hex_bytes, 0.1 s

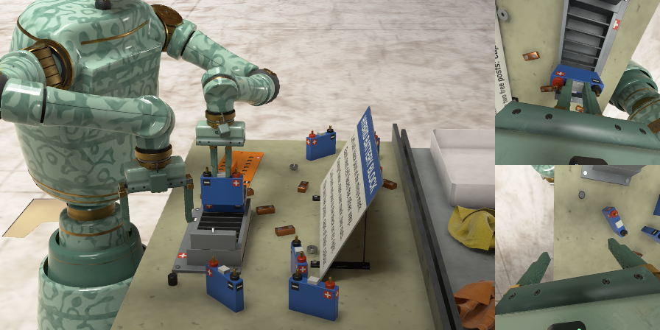R -186 667 1359, 0 100 1, 96 0 27, 110. L -74 710 1699, -1 100 0, -100 -1 10, 19. Base. Camera 875, -1 38 93, 100 2 0

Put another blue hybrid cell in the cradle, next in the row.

8008008008008008000008017FE868800800800FFF800800800
